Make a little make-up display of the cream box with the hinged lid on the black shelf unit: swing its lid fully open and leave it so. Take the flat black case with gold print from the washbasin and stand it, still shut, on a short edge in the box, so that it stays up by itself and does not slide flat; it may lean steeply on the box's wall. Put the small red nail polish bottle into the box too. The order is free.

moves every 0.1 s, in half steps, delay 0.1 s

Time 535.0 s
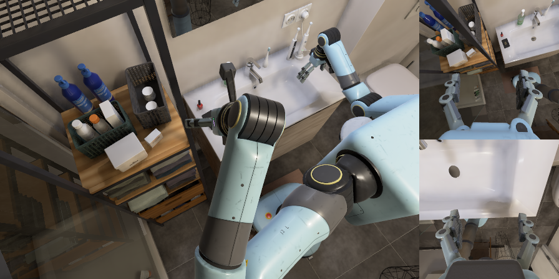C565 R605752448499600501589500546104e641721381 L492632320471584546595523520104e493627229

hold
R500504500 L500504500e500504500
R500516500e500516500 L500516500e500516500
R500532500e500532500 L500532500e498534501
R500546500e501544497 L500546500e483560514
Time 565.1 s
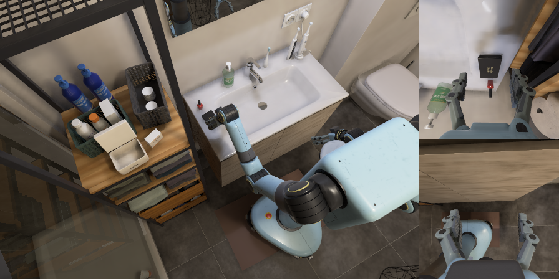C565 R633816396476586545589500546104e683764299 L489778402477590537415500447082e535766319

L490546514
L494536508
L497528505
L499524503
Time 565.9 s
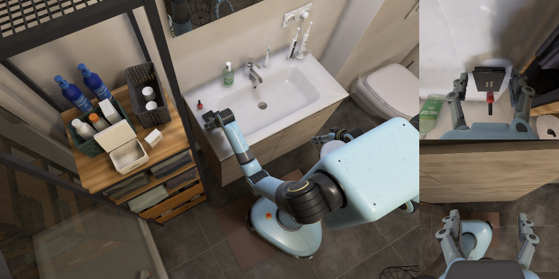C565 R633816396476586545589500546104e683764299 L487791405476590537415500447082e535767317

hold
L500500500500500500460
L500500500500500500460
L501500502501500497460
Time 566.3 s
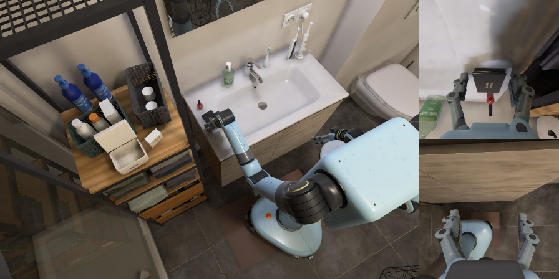C565 R633816396476586545589500546104e683764299 L486791405476590537416499446076e535767317

R500500500 L503502503501500497460
L503504503502500499460
L503504501500500500490
L502504499499500498490
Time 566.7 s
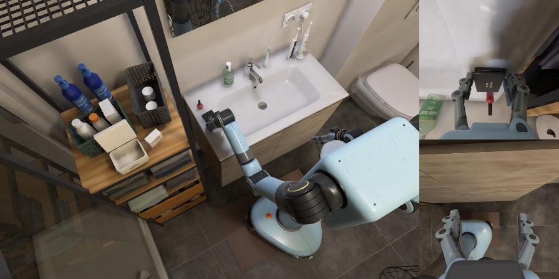C565 R633816395476586545589500546104e683764299 L487791405476590537416499446062e536767317

R500500500 L503504501501500497490
hold
hold
hold
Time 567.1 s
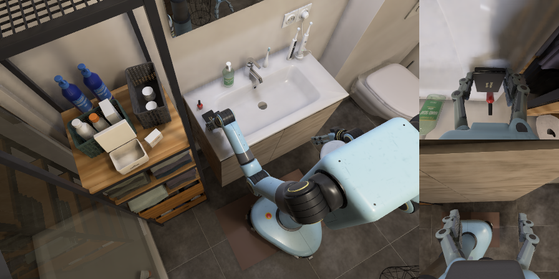C565 R633816395476586545589500546104e683764299 L487791405476590537416500446062e535767317

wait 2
L500486500
L502468499
L502450499502502499500
L506444494502506499500
L516436484507514496500
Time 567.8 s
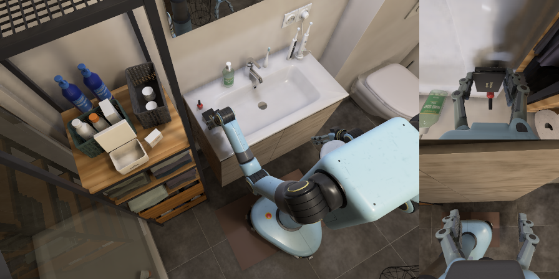C565 R633816395476586545589500546104e683764299 L487785405477590538415501447062e534766318

L526430477515522493500
L533420473520528491500
L538410473524528490500
L538400475526526490500
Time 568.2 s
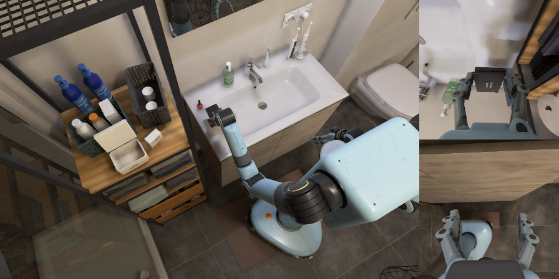C565 R633816395476586545589500546104e683764299 L493768400488585551408509462062e526766311

L537396478524522490500
L539394477522518489500
L538394475519514488500
L536394474517512486500
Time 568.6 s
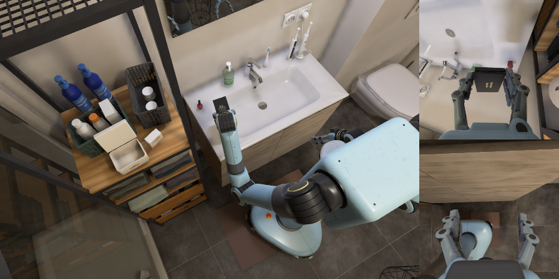C565 R633816395476586545589500546104e683764299 L502746394502576565405520478062e514762306

L533394471513508483500
L531394467510504480500
L528394464508500479500
L524394459505494477500
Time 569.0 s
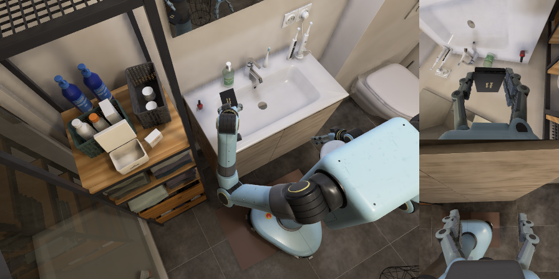C565 R633816395476586545589500546104e683764299 L508727388512570571406531484062e502754304

L519396456502490474500
L513398456499484471500
L509402455498480469500
L504408455497478470500
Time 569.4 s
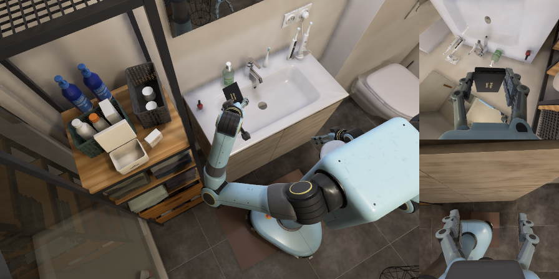C565 R633816395476586545589500546104e683764299 L512706379518567572415547478062e487738302

L500416456496476468500
L495424459496474468500
L494428462497474470500
L494432462497474472500
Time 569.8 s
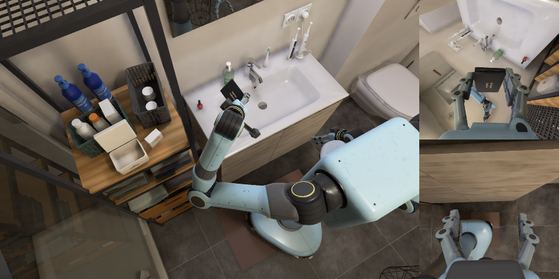C565 R633816395476586545589500546104e683764299 L512689370519565574433563462062e477721297

L494434462497474472500
L494438462498474469500
L492440463498476469500
L490442463498476469500
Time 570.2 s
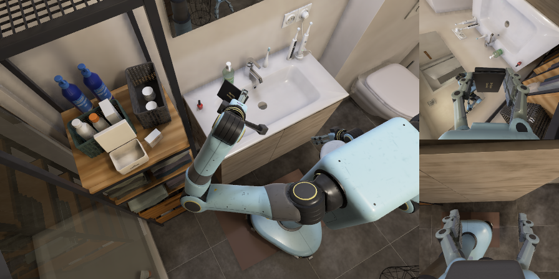C565 R633816395476586545589500546104e683764299 L511674360518563576459575448062e472707290

L491442465499476471500
L493444465501476470500
L492446463501476470500
L490448461500476468500
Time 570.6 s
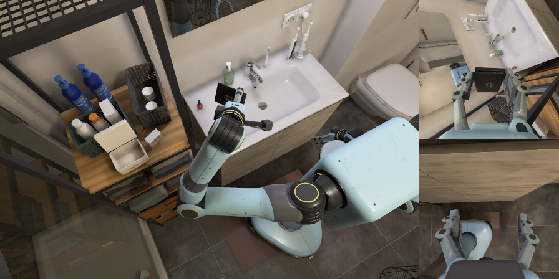C565 R633816396476586545589500546104e683764299 L509662353518559578486580442062e471698284

L490450461500476468500
L490452461500478468500
L488452462502478468500
L486452463502478468500
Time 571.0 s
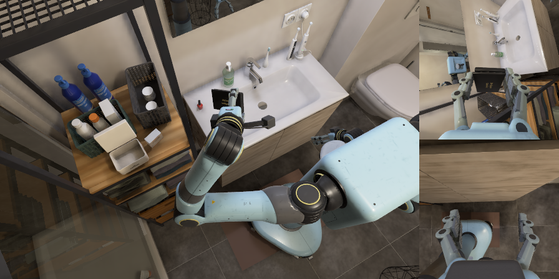C565 R633816395476586545589500546104e683764299 L507652344518555581515580442062e470692277

L485454461503480470500
L483456461502480468500
L481456462504480467500
L480458462504480467500
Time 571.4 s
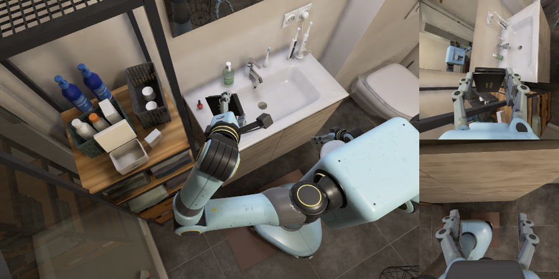C565 R633816395476586545589500546104e683764299 L503642336518550585542574448062e471688270

L476458464504480467500
L470460466504482467500
L464462467504480467500
L459466469505480469500
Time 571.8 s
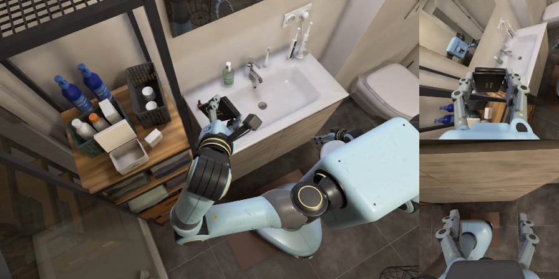C565 R633816395476586545589500546104e683764299 L498633328517543589566562457062e472685265

L451468472505480469500
L440472477505478469500
L427476483505476469500
L413484490503474472500
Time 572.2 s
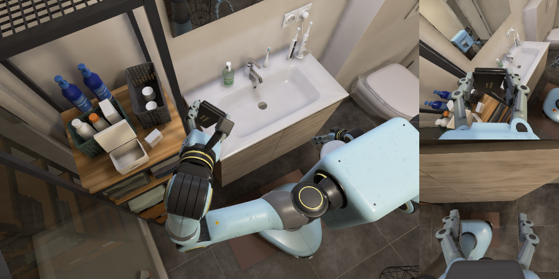C565 R633816395476586545589500546104e683764299 L486627322512537592584545470062e473685261

L403492498502472474500
L394502505501470477500
L390510510498468480500
L387520515496468482500
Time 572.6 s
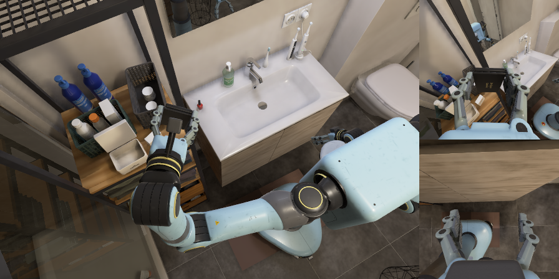C565 R633816395476586545589500546104e683764299 L465626322501534594595528489062e473685264

L388526517494466483500
L390532517493466485500
L394538517491466486500
L396542517491466484500
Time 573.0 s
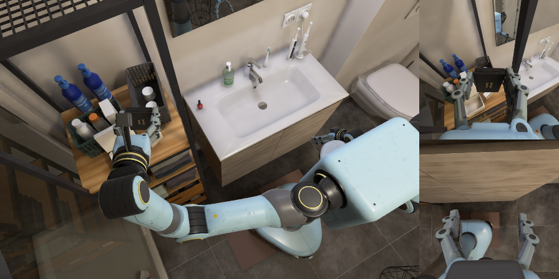C565 R633816395476586545589500546104e683764299 L442631325484539591598516510062e471686270

L400546515489464485500
L406546514487464485500
L415546511487466485500
L427544509487468485500
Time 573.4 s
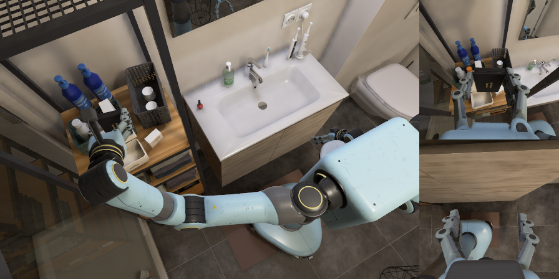C565 R633816395476586545589500546104e683764299 L421641328469548582594505533062e470686279

L437540508487470487500
L456530506491476490500
L472518505494484494500
L487508500495490497500
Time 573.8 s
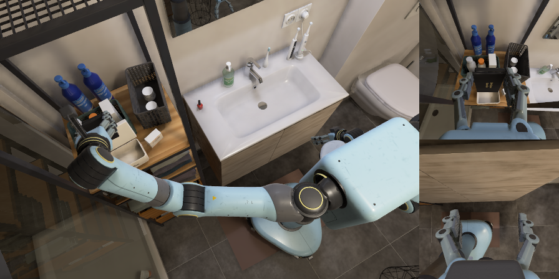C565 R633816396476586545589500546104e683764299 L409648329459557571587499550062e470685285

hold
hold
hold
L501500502
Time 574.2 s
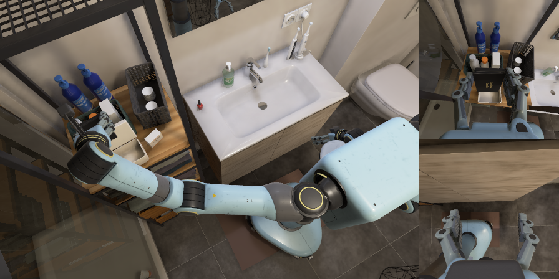C565 R633816395476586545589500546104e683764299 L408649329458559569585500552062e471685286

R500508500e501508502 L501506502e500508500
R500520500e501520502 L500520500e500520500
R500534500e501534502 L500534500e499536498
R500546500e501540502 L500546500e498548494
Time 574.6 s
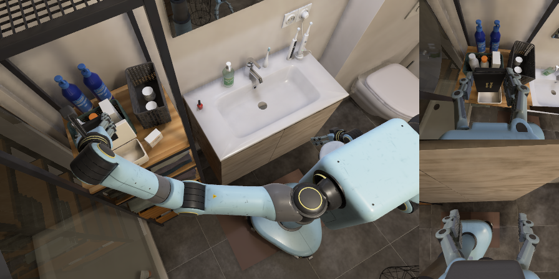C565 R633820395476586545589500546104e683768299 L408653329458559569585500552062e470689286

R500554500e501542502 L500554500e498554488
R502548499e500542500 L500548500e498550494
R501544497e500542500 L500544500e499546498
R499542498e500542500 L500542500e498542501
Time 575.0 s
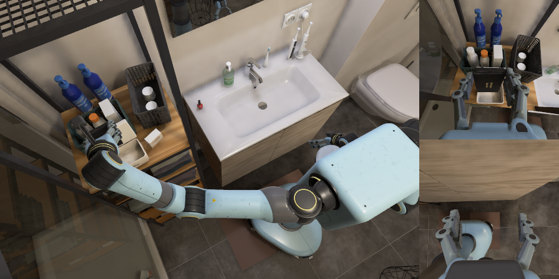C565 R633829395476586545589500546104e683775299 L408663329458559569585500552062e470698284

R500542500e499542503 L500542500e498542501
R500542500e501542502 L500542500e498544501
R500544500e501542502 L502542499e497544499
R500542500e501542502 L502540499e498542501
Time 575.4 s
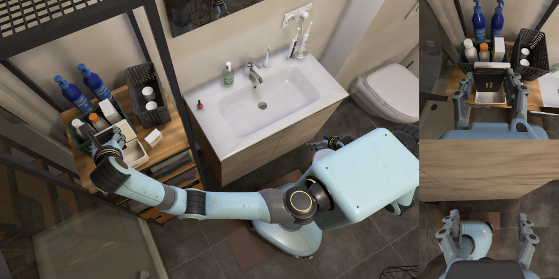C565 R633839395476586545589500546104e683784299 L407672329458559569585500552062e470707284

R500540500e501540502 L502540499e499542503
R500538500e501542502 L500538500e497540505
R500530500e500542500 L500530500e498532513
R500514500e500526500 L502514499e499518511
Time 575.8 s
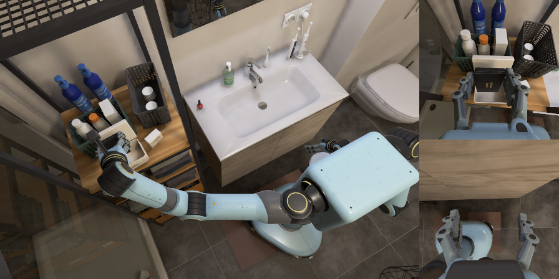C565 R633848395476586545589500546104e683794299 L408681329458559569585500552062e469717286

R500504500
hold
hold
hold
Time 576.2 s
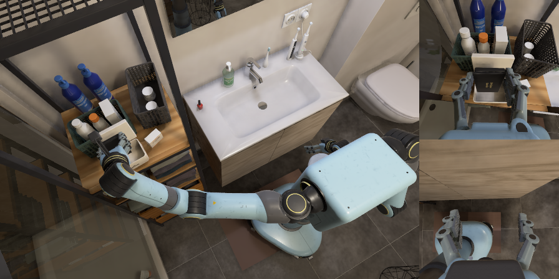C565 R633848395476586545589500546104e683795299 L408681329458559569585500552062e469718286

L499502503
L495510510502502499500
L488522521501504497500
L484534522501504497500
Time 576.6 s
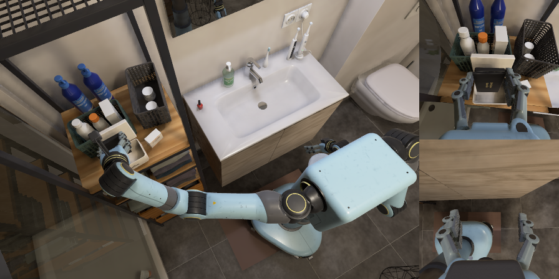C565 R633848395476586545589500546104e683795299 L406683331459559570586499551062e469719286

L488540521499504498500
L492542513
L494542508
L497538503
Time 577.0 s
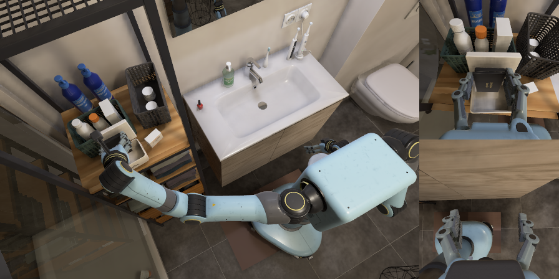C565 R633848395476586545589500546104e683795299 L404692335461559570587498550062e469725282

L499530503
L500520500
L502514499500500500512
hold
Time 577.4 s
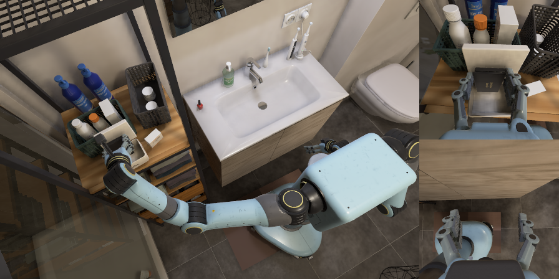C565 R633848395476586545589500546104e683795299 L404697335461559571587498550062e470727277

L500504500
hold
hold
hold
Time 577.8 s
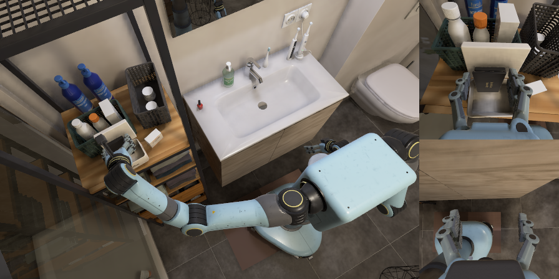C565 R633848395476586545589500546104e683795299 L404698335461559571587498550074e470728275

L505492490
L512482479
L517472469
L522462465500502500500
L537448471502508506500
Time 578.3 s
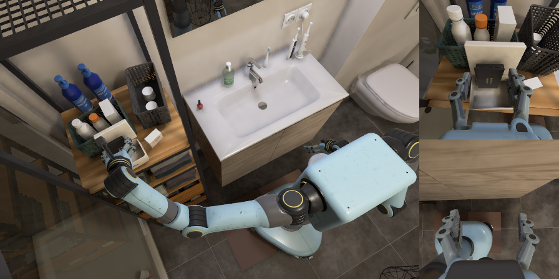C565 R633848395476586545589500546104e683795299 L407693330461559571587498550074e470725273

L553436481506516513500
L570428488507524521500
L580428495507528523497
L586434500505530523500
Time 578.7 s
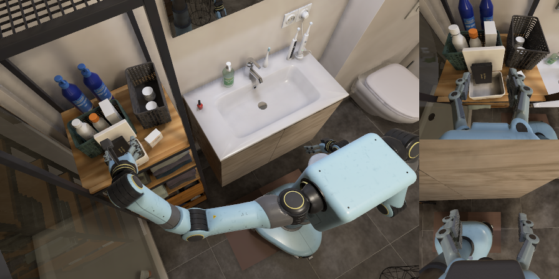C565 R633848395476586545589500546104e683795299 L417682327463554576591505540074e470723270

L589440501506532525500
L592448500506532525500
L596456498504532524497
L601464501502534525500
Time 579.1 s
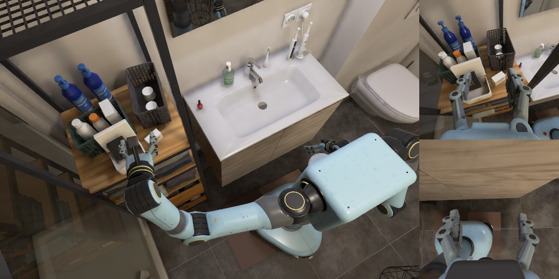C565 R633848395476586545589500546104e683795299 L435669326472545585596521521071e471720266

L604470504502534525500
L607480506499534523500
L609490507497534522496
L609502513494534521500
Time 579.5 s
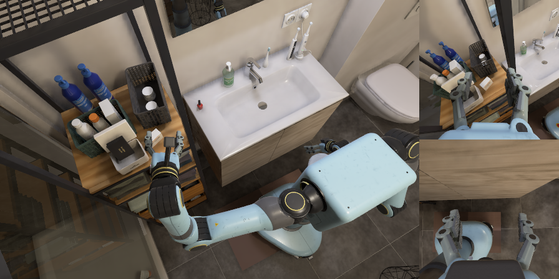C565 R633848395476586545589500546104e683795299 L460663326486541590592540497066e472719263

L611514517494534521500
L609526524492534520500
L603540532487532517495
L589554549485530513500
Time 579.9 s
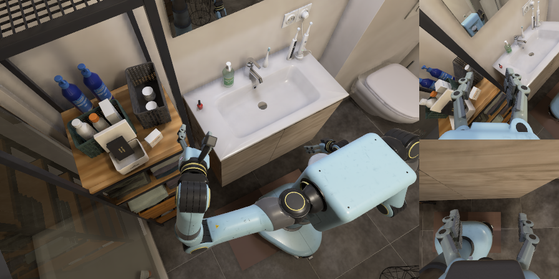C565 R633848395476586545589500546104e683795299 L480666329498544590583551477064e472719262

L575564562484524509497
L558568568485518507500
L542570579489512504500
L526574586492506502500
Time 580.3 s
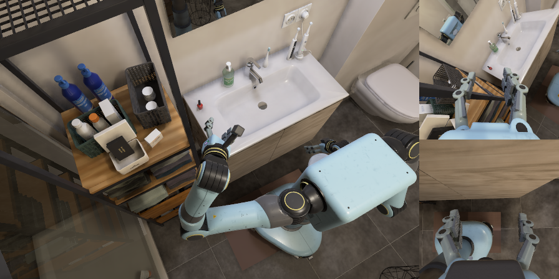C565 R633848395476586545589500546104e683795299 L496679341508553584573555459056e470723273

L516574587494500500496
L509572587497496499500
L504572589499494498500
L497572587501490496497
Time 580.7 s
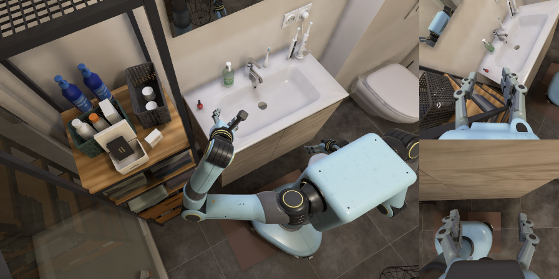C565 R633848395476586545589500546104e683795299 L500696362508557582572553456052e471737293

L492572587503486495495
L488574586504482492500
L485578583503480491500
L477580579503476489500
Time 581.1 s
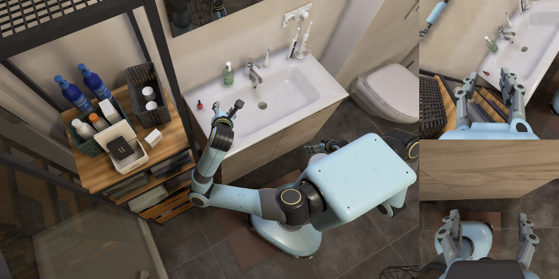C565 R633848395476586545589500546104e683795299 L498711380503555583579550464047e479755309

L470582575500472487500
L464586570498468486500
L460588565493468483497
L454590561488470483500
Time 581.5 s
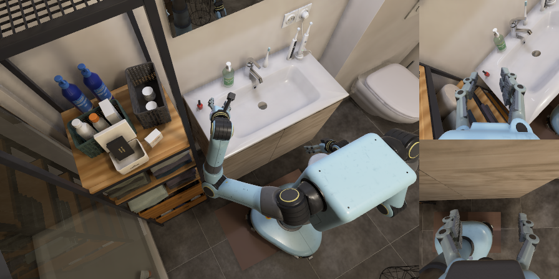C565 R633848395476586545589500546104e683795299 L492726394493555583588543479047e489768317

L451590558485470480500
L451588556483470478500
L450586554482474476500
L452580553481476475500
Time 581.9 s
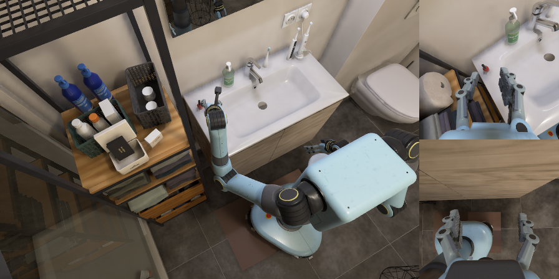C565 R633848395476586545589500546104e683795299 L481746409486566573597525496044e503777328

L455574548481478475500
L459562543482480476500
L465550536484482478500
L476534524490488482500
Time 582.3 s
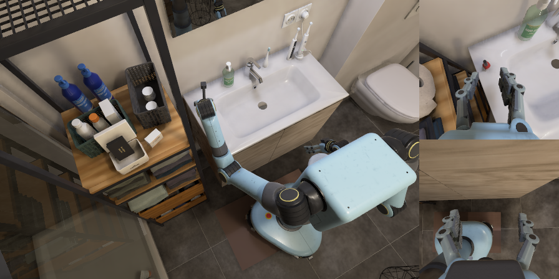C565 R633848395476586545589500546104e683795299 L473759418489577563599509506044e505774333

L485520513494492489500
L491508505
hold
L500500500
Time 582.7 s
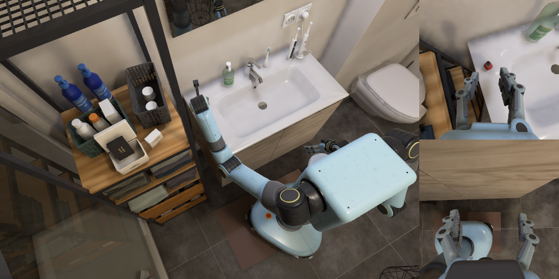C565 R633848395476586545589500546104e683795299 L469764421492581558599500513044e504770336

hold
L501504502500500500497
L497518511
L495534523500500500495
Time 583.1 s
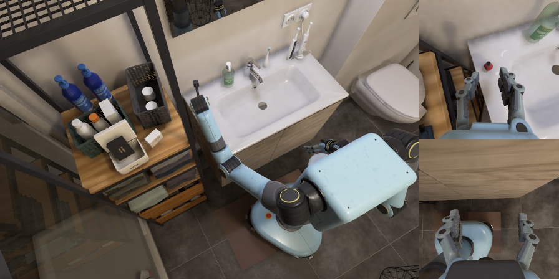C565 R633848395476586545589500546104e683795299 L469765422492581558599500513041e504771336

L493544532
L494546533
L495542531
L497534524500498500497
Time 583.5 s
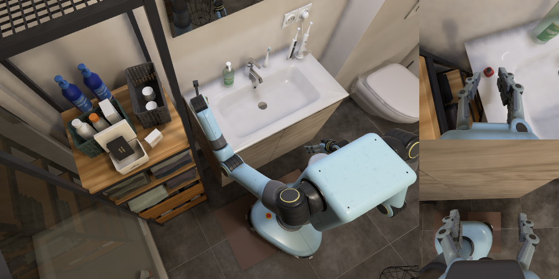C565 R633848395476586545589500546104e683795299 L468774428493581558599500513038e507771338

L497524516
L497516511
hold
L501502502
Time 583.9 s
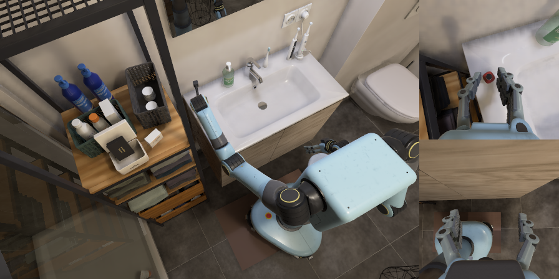C565 R633848395476586545589500546104e683795299 L467779432492581558599500514035e509771340

hold
L500500500500500500466
hold
hold
hold
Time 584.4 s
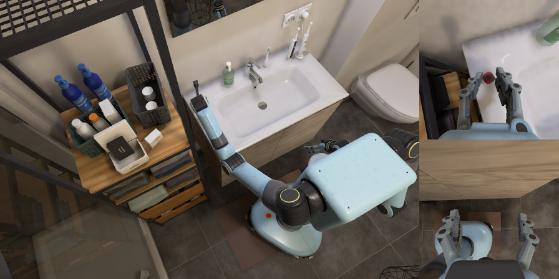C565 R633848395476586545589500546104e683795299 L467779432492581558599500514016e509771340

hold
hold
hold
hold
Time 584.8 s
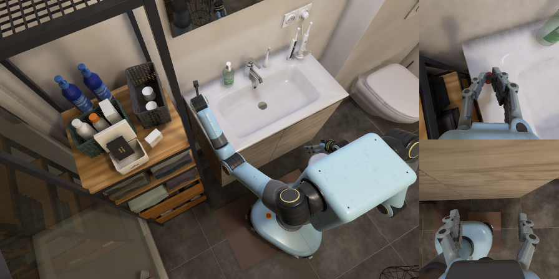C565 R633848395476586545589500546104e683795299 L467779432492581558599500514013e509771340

L500480500
L502462499
L505450496500502500500
L516452491501506502500
L541464472502514508500
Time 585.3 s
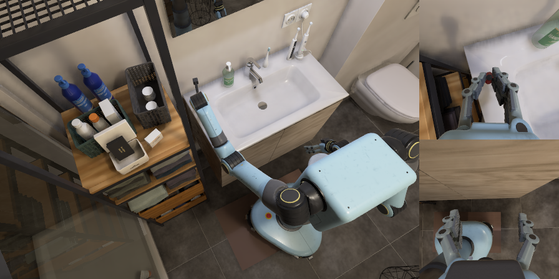C565 R633848395476586545589500546104e683795299 L467773432492581558599500513013e508769341

L568480451506522513500
L581488432508528512500
L580488422510530511500
L575484419511534509500
